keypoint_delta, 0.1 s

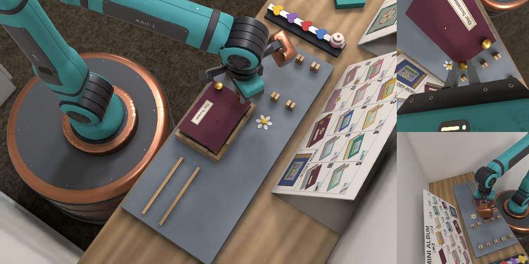R 49 1021 508, 0 100 0, -48 0 88, 20. Base. Camera 1140, -5 93 37, 100 5 0

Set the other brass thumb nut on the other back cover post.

R500507499490500518509500483 B500500500
